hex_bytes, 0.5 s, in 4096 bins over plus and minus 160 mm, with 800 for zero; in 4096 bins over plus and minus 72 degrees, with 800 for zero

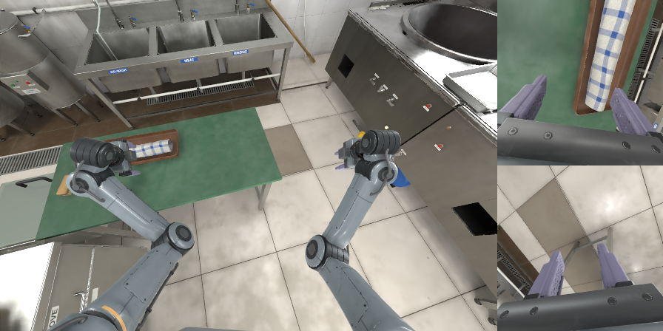R 362 578 314, 2 97 26, -7 26 -96, 50. L -446 560 309, -19 90 39, -17 -42 89, 94. Base. Camera 691, 0 89 45, 100 0 0

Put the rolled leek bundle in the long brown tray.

done
